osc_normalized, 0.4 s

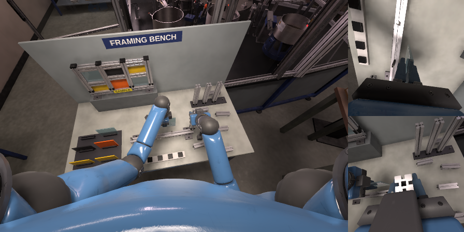R 505 -120 231, 70 11 -71, 16 -99 0, 34. L 502 54 115, 0 1 -100, 99 16 0, 9. Base. Camera 98 -2 909, 50 0 -86, -1 -100 0

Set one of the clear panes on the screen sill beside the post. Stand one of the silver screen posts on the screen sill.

[0.000, 0.000, 0.000, 0.000, 0.000, 0.000, 0.49, 0.000, -0.040, 0.003, 0.000, 0.000, 0.000, 0.99, 0.000, 0.000, 0.000]
